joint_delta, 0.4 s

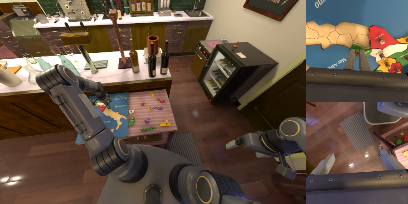R joints -5 -21 -16 126 -27 73 -2, 236 -329 287, 0 0 -100, 0 100 0, 110. L joints 43 39 0 89 -23 41 -42, 397 519 48, 0 0 -100, 25 97 0, 10. Torso joints 493. Base. Camera 42 21 765, 56 16 -81, 28 -96 0

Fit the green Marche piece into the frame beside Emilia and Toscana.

L501509499497499494501497 B500500500
